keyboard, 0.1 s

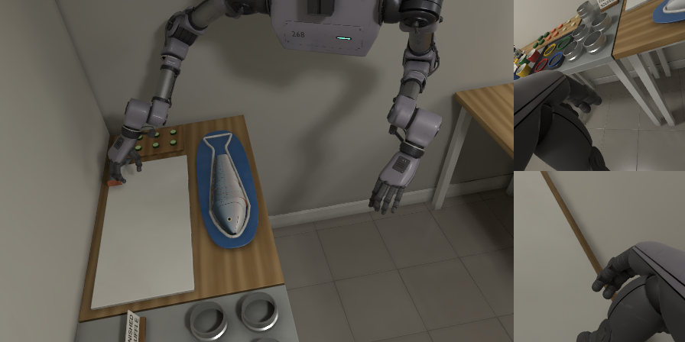R -508 929 1025, 2 100 0, -71 1 -70, 50, tips 15 14 125, 23 79 126, 5 79 125, -11 40 66, -27 37 59. L 305 878 816, 0 100 0, 73 0 69, 96, tips 15 12 123, 26 -105 124, 5 -106 125, -16 -106 122, -40 -102 103. Base. Camera 1027, -5 68 73, 100 8 0

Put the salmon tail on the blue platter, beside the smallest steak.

R> a18 w15 e7
